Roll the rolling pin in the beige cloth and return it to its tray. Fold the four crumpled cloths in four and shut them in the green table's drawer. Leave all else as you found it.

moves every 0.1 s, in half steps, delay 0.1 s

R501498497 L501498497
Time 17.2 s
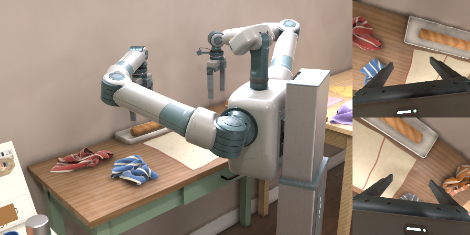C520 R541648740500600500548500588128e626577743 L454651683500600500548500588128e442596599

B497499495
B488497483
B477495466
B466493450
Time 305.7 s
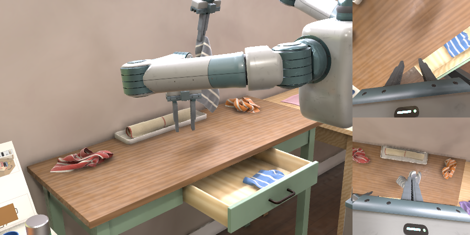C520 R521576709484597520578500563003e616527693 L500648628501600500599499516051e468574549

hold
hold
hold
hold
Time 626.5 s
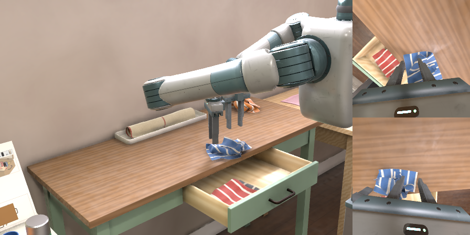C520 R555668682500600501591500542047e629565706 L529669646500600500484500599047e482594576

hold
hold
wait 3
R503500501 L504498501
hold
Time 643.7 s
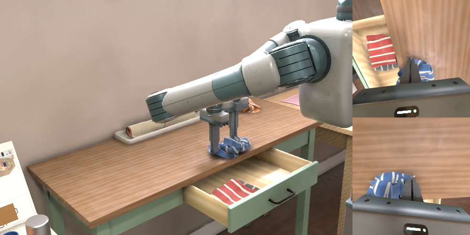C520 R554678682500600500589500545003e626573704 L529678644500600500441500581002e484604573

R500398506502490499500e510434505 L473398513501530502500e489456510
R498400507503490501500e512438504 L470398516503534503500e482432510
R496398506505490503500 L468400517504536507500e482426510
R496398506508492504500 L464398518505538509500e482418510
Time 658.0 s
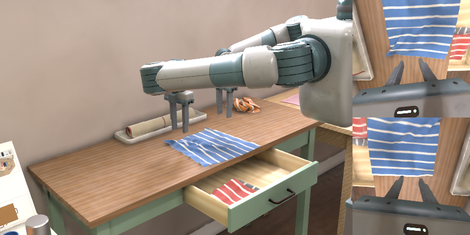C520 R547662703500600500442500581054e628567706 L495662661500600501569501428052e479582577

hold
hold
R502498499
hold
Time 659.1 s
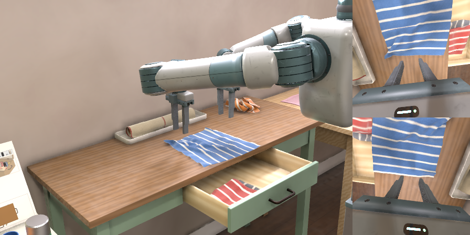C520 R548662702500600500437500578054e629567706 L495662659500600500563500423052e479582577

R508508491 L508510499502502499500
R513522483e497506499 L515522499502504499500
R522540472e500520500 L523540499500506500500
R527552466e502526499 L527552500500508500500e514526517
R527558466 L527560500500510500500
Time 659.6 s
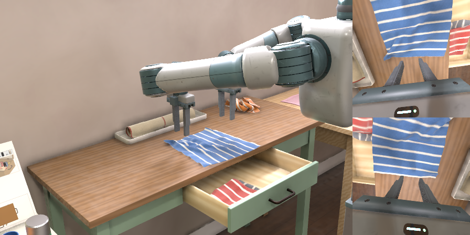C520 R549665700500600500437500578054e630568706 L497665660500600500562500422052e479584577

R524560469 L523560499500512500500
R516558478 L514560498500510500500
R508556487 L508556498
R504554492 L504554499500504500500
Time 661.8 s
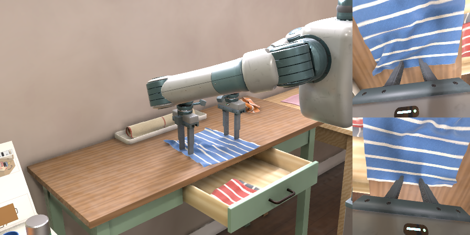C520 R553686695500600500437500578054e629580705 L501686660500600500556500417052e484595580

R501506497 L501506497
R502508499 L501508497
R502508499 L501508497
R502506499 L501508497
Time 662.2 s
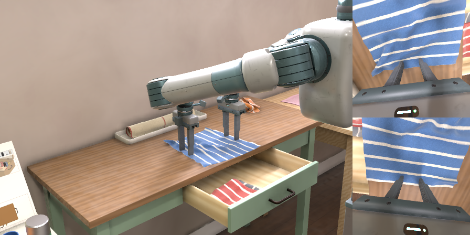C520 R553687695500600500437500578054e629581704 L501687660500600500556500417052e484595580

R502508499
hold
R502506499500500500493 L501506497500500500495
hold
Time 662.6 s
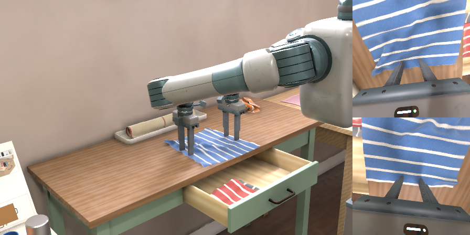C520 R553687695500600500437500578054e629581704 L501687660500600500556500417052e484595580

hold
hold
R502504499500500500493 L501504497500500500492
hold
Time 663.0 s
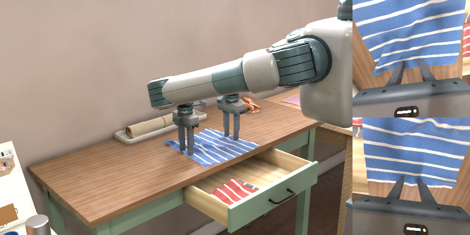C520 R553687695500600500437500578040e629581704 L501687660500600500556500417040e484595580

hold
hold
R501506497500500500493 L501506497500500500494
hold
R503504497 L501504497
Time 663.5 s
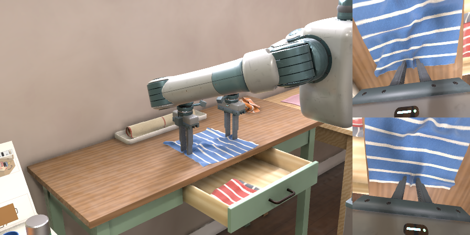C520 R553687695500600500437500578033e629581704 L501687660500600500556500417034e484595580

hold
R501506497500500500494 L501504497500500500493
hold
hold
R504504499 L501506497
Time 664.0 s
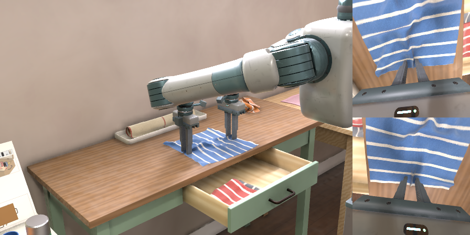C520 R553687695500600500437500578027e629581704 L501687660500600500556500417027e484595580

hold
hold
R501506497500500500493 L501504497499500498493
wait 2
L501506497
R503506497500500500493 L501506497500500500493
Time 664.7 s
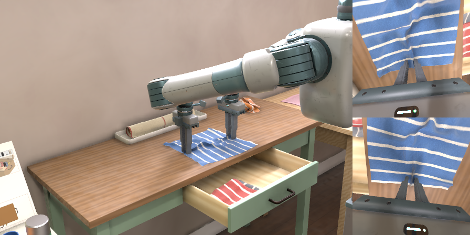C520 R553687695500600500437500578020e629581704 L501687660500600500556500417020e484596580

hold
R504504499
L501504497
R504506499498500501494 L501504497500500500495
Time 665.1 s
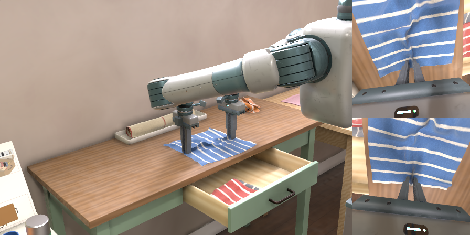C520 R553687695500600501437500578014e629581704 L501687660500600500556500417014e484596580

hold
L501506497500498500497
hold
R503506497500500500495
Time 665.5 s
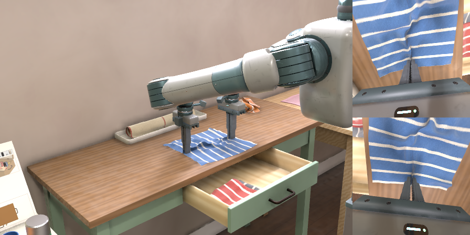C520 R553687695500600500437500578006e629581704 L501687660500600500556500417003e484596580

L499504498500500500500
R503506497
L499506498
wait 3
L501504497
hold
hold
L499506498
hold
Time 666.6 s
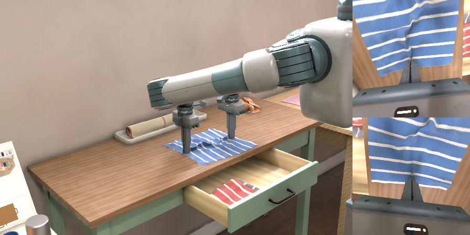C520 R553687695500600500437500578002e629581704 L501687660500600500556500417003e484596580

hold
hold
L501504497
hold
L499506498
hold
hold
hold
L501504497
hold
hold
L499506498
hold
hold
hold
hold
L501504497
hold
hold
L499506498
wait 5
L501504497
hold
hold
L499506498
hold
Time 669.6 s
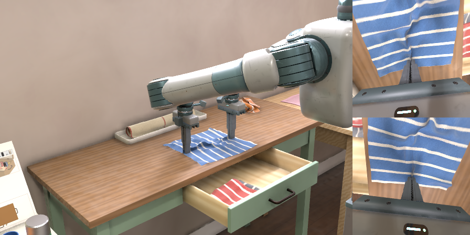C520 R553687695500600500437500578002e629581704 L501687660500600500556500417003e484596580

hold
hold
hold
L501504497
hold
hold
L499506498
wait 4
L501504497
hold
hold
hold
R503492497 L501490496
R505476496 L501472489500498500500
R508450491499498498500 L501446483500496500500
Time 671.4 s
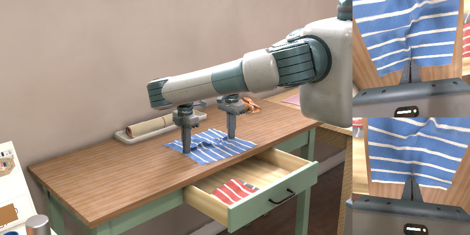C520 R553687695500600500437500578002e629581704 L501687660500600500556500417003e484596579

R513426487 L505424475500494500500
R515414482 L508414468500494500500
R518414479e514448510 L512414465500494500500
R520418477 L515420461500494500500
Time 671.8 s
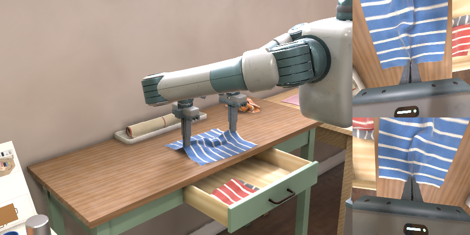C520 R555676693500600500437500577002e632576706 L501675656500600500558500419003e480591576

R522424476 L517424461
R526430470 L521430455498496501500e481464475
R529432465 L527432453e481462475
R533434460 L534434449e484466476
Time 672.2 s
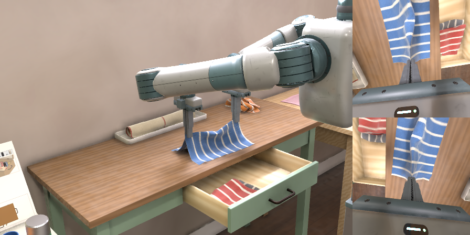C520 R558664689500600500437500577002e635568708 L504664650500600501561501420003e476585570

R536436457 L537436446499498498500e482466472
R539438451 L542438442499496498500e484472471
R543442446 L547442438e484472471
R546446441 L552446434
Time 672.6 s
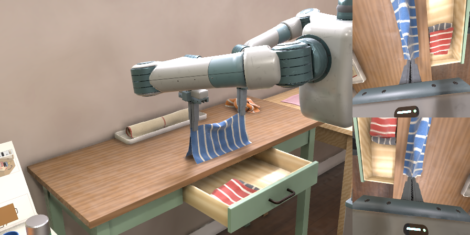C520 R564654683500600500437500577002e640561709 L510653641500600501562501421003e473579565

R550450440 L556450433498498501500
R545458445 L552458439
R538470454 L543468450
R524482471 L527482468
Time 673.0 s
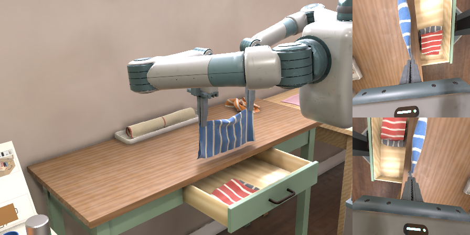C520 R571646673500600500437500577002e644556710 L518646632499600501563501422003e471575561

hold
hold
L503500497499500498500
hold
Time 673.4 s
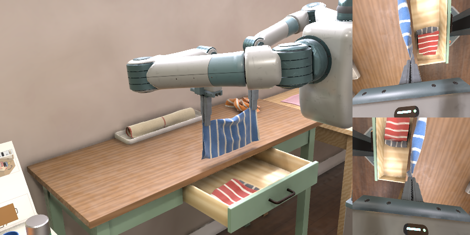C520 R573645671501600500437501577002e645555710 L521644629500600500563500422003e471574560

hold
hold
L502498499
hold
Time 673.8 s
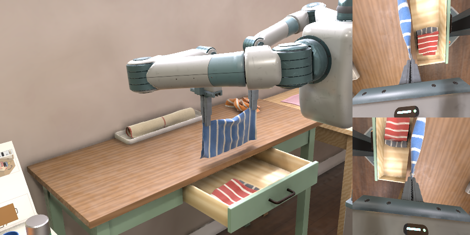C520 R573645671501600500437501577002e645555710 L521644629500600500563500422003e471574560

hold
hold
hold
hold
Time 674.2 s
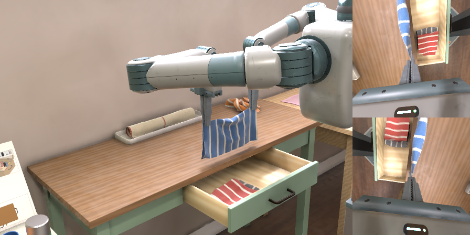C520 R573645671501600500437501577002e645555710 L521644629500600500563500422003e471574560

R501498497 L501498497
hold
hold
hold
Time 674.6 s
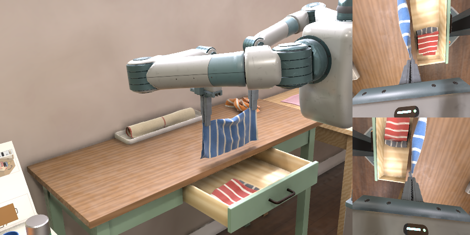C520 R573645671501600500437501577002e645555710 L521644629500600500563500422003e471574560

hold
hold
hold
hold
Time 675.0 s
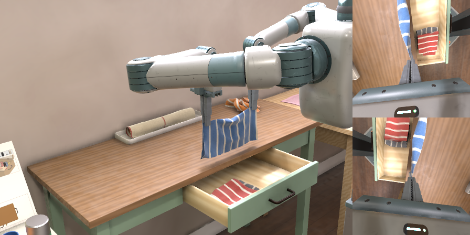C520 R573645671501600500437501577002e645555710 L521644629500600500563500422003e471574560

hold
R513500483e500494500 L513500483
R525504469 L527504468
R541510451 L541510451
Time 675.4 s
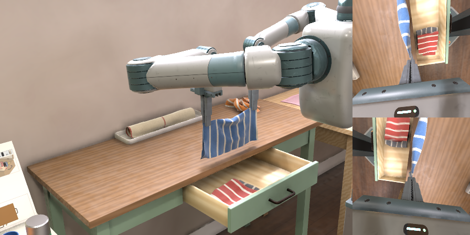C520 R574645670501600500437501577002e645555710 L521645628500600500563500422003e471574560

R546516443 L546516443
R543520446 L544522448
R532524458 L534526457500498500500
R519528475 L523530474
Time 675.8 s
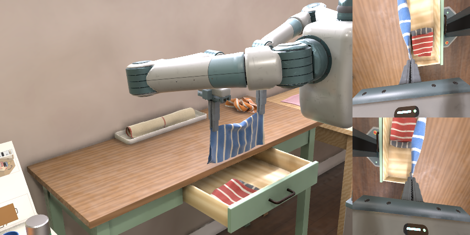C520 R580647662500600500437500577002e646555710 L528647620500600500563500422003e471577558

R507532489 L509532489
R492536509501500502500 L492534509
R479536526 L480534528
R469530540 L469530540
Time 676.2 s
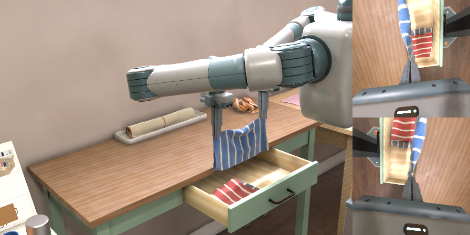C520 R581653661500600500437500577002e645559710 L529653618500600500563500423003e471580557

R464520545 L464522545
R463514548e491504499 L461514549500500500500
R461512549500500500500 L461512549
R463514548497500499500 L463514548497500499500e507500521
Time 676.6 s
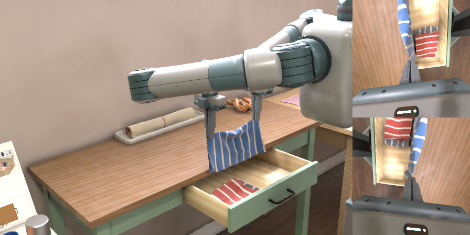C520 R575657668500600500437500577002e644562710 L523657626501600500563499423003e472582558

R462516546497500497500 L464518545497500497500e511502526
R464522545495500497500 L464522545494500496500
R466526543494500496500 L466526543494500496500
R468528542494500494500 L468526542494500494500
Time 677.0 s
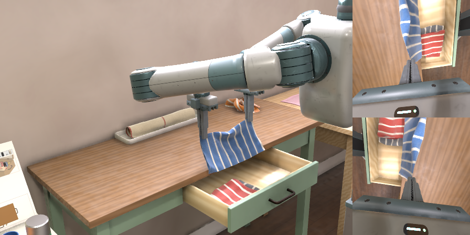C520 R569660676502600497437503577002e641563709 L517660633503600497563496423003e473582562

R469530540492500494500 L469528540492500494500
R471532539491502492500 L470532537491500492500
R472534537489500493500 L472534537491500492500
R472536537489500493500 L470536537491500492500
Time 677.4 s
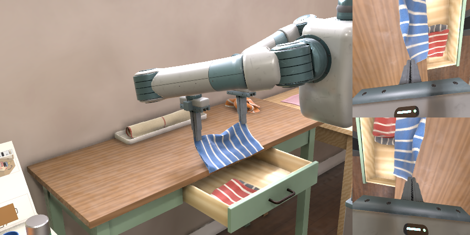C520 R564665682506599492437510577002e637567708 L512665640507599492563490423003e475585567

R472536537489500493500 L472536537491500492500
R471536535491500492500 L470536537489500491500
R471536535491500492500 L471536535489500491500
R471536535491500490500 L471536535489500491500
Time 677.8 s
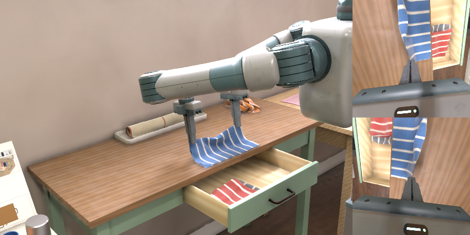C520 R559671688511598486438518576002e632573706 L507671646512598486562482424003e478588573

R470536537489500491500 L471536535489500493500
R472536537489500491500 L472536537489500493500
R470534537489500491500e433540461 L472534537489500493500
R472532537491500492500 L471532539491500492500
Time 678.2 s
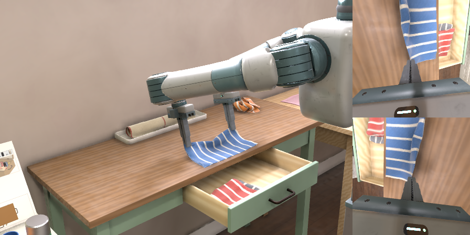C520 R554677694516596480439526575002e623580702 L502677652517596479561473425003e484592582

R470530537491500492500 L471528539491500492500
R475524531494500494500 L473524532492500494500
R478518524494500496500 L481518525
R490510514 L490510514497500499500
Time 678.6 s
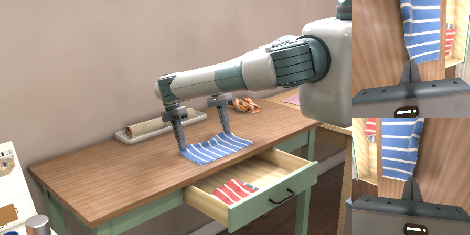C520 R549682700521594474440533573002e613586696 L497682658522594474559466427003e493595593

hold
hold
hold
hold
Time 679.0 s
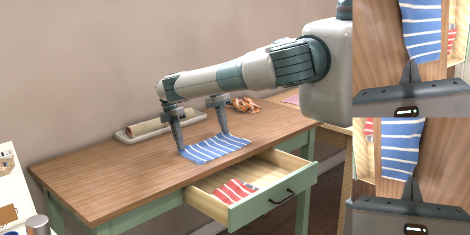C520 R548683702521594474440534573002e609588693 L496683660522594473559465427003e497596597

hold
R501498497500500500510 L501498497501500502507
R501496497502500499517 L501496497503500501517
R501496497503500501500 L501496497503500503500
R502494499503500501510 L501494497503500503509
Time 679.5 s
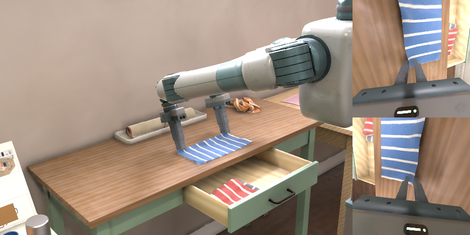C520 R548684702521594474440534573019e609588693 L496684660522594474559466427020e496596596

R504494499503500503500 L501494497503500503500
R503492501505500503500 L499492498503500503500
R503484501508500504500 L499484498506500506500
R501474502511500507504 L500474500511500509504e475478481
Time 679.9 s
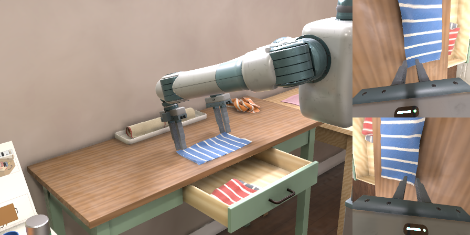C520 R548683702520595475440532573029e610587694 L496683660520595475560468426029e495595595

R500458500512502511500 L500458500514500510500
R498448501514500512503 L498446501514500512500
R499444503514500512500 L501444502514494512500
R501446504512500511507e526454521 L501448504512488511505
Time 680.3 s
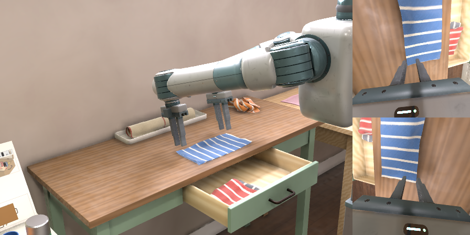C520 R547678703516597482439524575036e615582698 L495678660515597481561476425033e489591590

R509452508511500509500 L506454504510476511500
R519458513509500510507 L514460504508466510504
R533462519509500508500 L523462505508456510500
R546464525509500508507 L532464506508452510500
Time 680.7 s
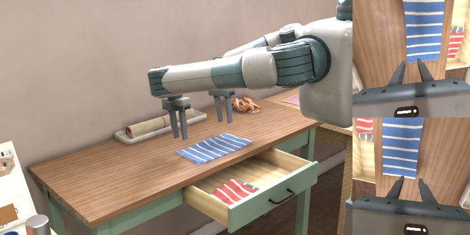C520 R548670704510599489438515577050e621574702 L496670661509599489570485430042e485587585

R556464528509500508500 L540468506508452510500e494486496
R563466532509500508507 L544470507508452510506e499488503
R566468533509500508500 L547474508505452509500e502488508
R568472534509500508507 L547478508505452509503e506494511
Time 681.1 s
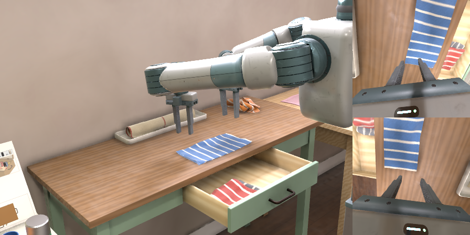C520 R555665709505600494437508577064e633569707 L501665663505600495587493451048e483584583

R565474531507500508500 L545484508505452509500e506494513
R562474528504500511505 L544490507505452509500
R558476523497500516500 L542494505504454507500
R555476520488500521506 L539498504503456503505
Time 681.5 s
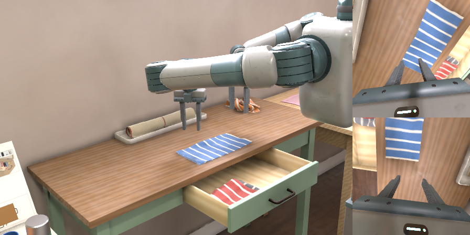C520 R566661714500600498437502578076e646565711 L508662664501600499597499476051e483583584

R552476517481502525500 L539500504500456500500
R551476515478500528505e606516503 L539502504500456500503
R551476513478500528500e601518499 L541502503500456500500
R551478513478500528506e595518494 L539504504500458500503
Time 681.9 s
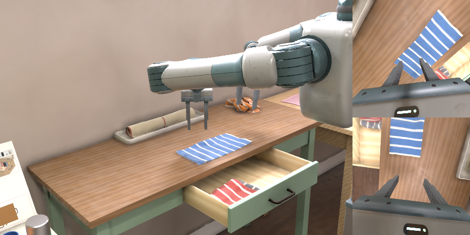C520 R574657718488599490437500578087e664566712 L514663665500600500600500501059e485584586

R552478512478500528500 L539504502500458500500
R552478512476500529506 L539508502500458500500
R554480512476500529500 L539512504502456499500
R554478512476500529505 L539514504502456499505
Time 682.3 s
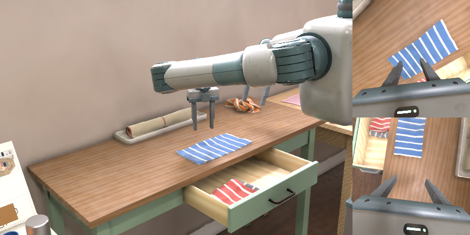C520 R583654720473594477437500578099e680569711 L521663666499600499597501524062e487585589

R554478512478500528500 L539516504502456499500
R554478512478500528506 L539518504500458500503
R556480509478500528500 L541522503500458500500
R553482508480500528500 L537524503499460498500
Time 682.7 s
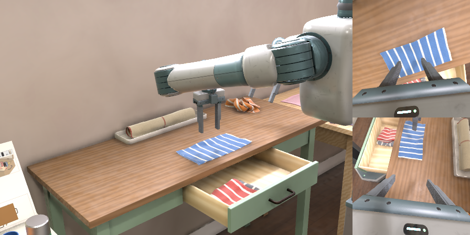C520 R591651723459584466437501577110e693573708 L527666668499600500588501547070e490588591

R540488506485500520500 L528518501500470500500
hold
R506494498
hold
